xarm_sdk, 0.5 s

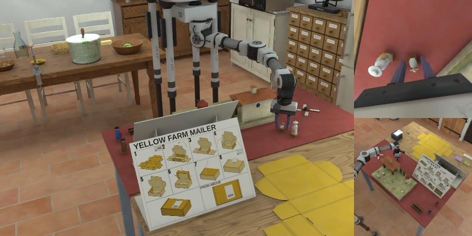R 915 72 28, 0 0 -100, -74 -67 0, 38. Base. Camera 2069 -923 847, -82 33 -46, 40 92 -5
arm.set_servo_cartesian([914.9, 71.5, 28.3, -179.9, -0.1, -47.8])
arm.set_gripper_position(295)
base.move(0.0, 0.0, 0.0)

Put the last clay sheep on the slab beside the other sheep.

arm.set_servo_cartesian([914.9, 71.6, 24.0, -180.0, -0.6, -47.8])
arm.set_gripper_position(1)
base.move(0.2, -0.1, 0.0)
